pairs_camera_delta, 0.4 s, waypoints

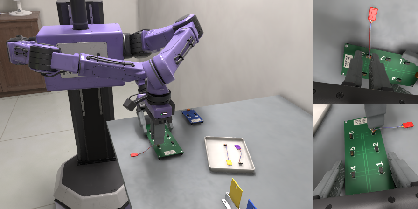R 3 79 899, 23 91 -35, -95 14 -28, 79. L 2 98 808, -2 89 46, -33 -44 83, 17. Camera 519, 1 -88 -48

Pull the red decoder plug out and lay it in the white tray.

R: position x=+0 y=+10 z=+3 rotation rx=+1.2 ry=-0.2 rz=+0.4 grip=-10 | L: position x=-4 y=+17 z=+14 rotation rx=+0.5 ry=+0.8 rz=+0.5
